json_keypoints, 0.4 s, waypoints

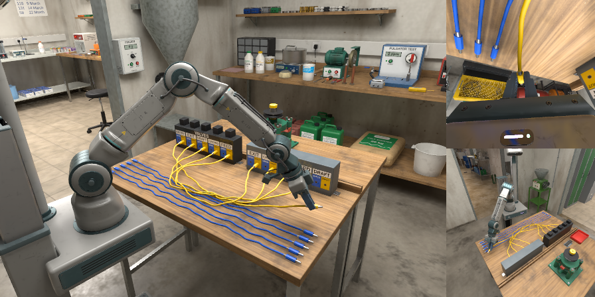R 578 -425 79, 31 -38 -87, 78 62 0, 12. Base. Camera -186 -860 664, 61 68 -41, 73 -68 -4
{"arm": {"points": [540.6, -378.8, 183.2, 565.0, -434.9, 78.7, 590.3, -414.8, 78.8]}, "base": [0.0, 0.0, 0.000]}

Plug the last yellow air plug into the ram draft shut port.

{"arm": {"points": [549.2, -387.8, 198.5, 598.4, -422.0, 94.0, 607.3, -403.8, 94.2]}}
